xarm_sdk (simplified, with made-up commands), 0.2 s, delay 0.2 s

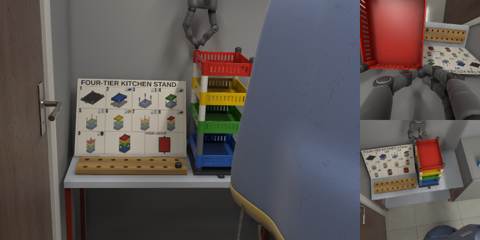R 847 -158 439, 2 6 -100, 40 91 6, 9, tips 0 -16 176, 15 15 178, -15 15 178. Camera -477 667 641, 82 -47 -31, -48 -87 5
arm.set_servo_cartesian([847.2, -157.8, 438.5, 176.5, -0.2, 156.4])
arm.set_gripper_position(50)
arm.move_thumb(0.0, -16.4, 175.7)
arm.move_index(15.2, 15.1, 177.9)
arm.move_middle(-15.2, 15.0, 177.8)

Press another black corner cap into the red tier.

arm.set_servo_cartesian([846.0, -158.1, 429.0, 176.6, -0.3, 156.4])
arm.set_gripper_position(0)
arm.move_thumb(0.0, 10.7, 162.6)
arm.move_index(15.2, -7.9, 167.3)
arm.move_middle(-15.2, -8.9, 166.8)
